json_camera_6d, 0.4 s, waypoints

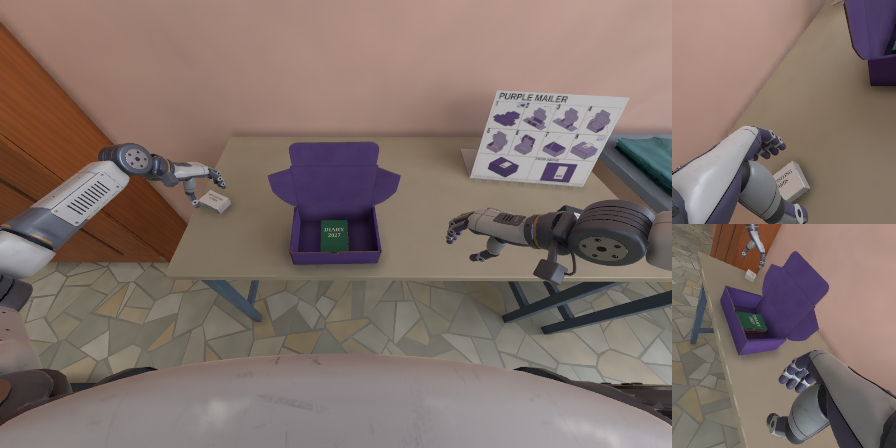R 290 53 510, -6 53 85, -64 -67 38, 43, tips 15 18 124, 21 76 125, 4 76 126, -12 77 121, -27 78 109. L -397 -94 703, 1 59 81, -52 70 -50, 81, tips 15 1 124, 21 -95 125, 4 -95 125, -13 -96 122, -28 -96 107. Base. Head 0 54. Camera 1402, 0 -58 -81
{"right": {"position": [0.290, 0.053, 0.510], "rotation": [-0.766, 0.519, -0.380, -0.641, -0.670, 0.376], "gripper": 0.043, "thumb": [0.015, 0.018, 0.124], "index": [0.021, 0.076, 0.125], "middle": [0.004, 0.076, 0.126], "ring": [-0.012, 0.077, 0.121], "little": [-0.027, 0.078, 0.109]}, "left": {"position": [-0.397, -0.094, 0.703], "rotation": [0.857, 0.414, -0.306, -0.515, 0.695, -0.501], "gripper": 0.081, "thumb": [0.015, 0.001, 0.124], "index": [0.021, -0.095, 0.125], "middle": [0.004, -0.095, 0.125], "ring": [-0.013, -0.096, 0.122], "little": [-0.028, -0.096, 0.107]}, "base": [0.000, 0.000, 0.000], "head": [0.000, 0.948]}

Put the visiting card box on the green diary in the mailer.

{"right": {"position": [0.290, 0.053, 0.510], "rotation": [-0.766, 0.518, -0.381, -0.640, -0.670, 0.376], "gripper": 0.043, "thumb": [0.015, 0.018, 0.124], "index": [0.021, 0.076, 0.125], "middle": [0.004, 0.076, 0.126], "ring": [-0.012, 0.077, 0.121], "little": [-0.027, 0.077, 0.109]}, "left": {"position": [-0.428, -0.128, 0.737], "rotation": [0.915, 0.330, -0.232, -0.404, 0.741, -0.537], "gripper": 0.082, "thumb": [0.015, 0.002, 0.124], "index": [0.021, -0.095, 0.125], "middle": [0.004, -0.096, 0.125], "ring": [-0.013, -0.096, 0.122], "little": [-0.028, -0.096, 0.107]}, "base": [0.000, 0.000, 0.000], "head": [-0.003, 0.947]}
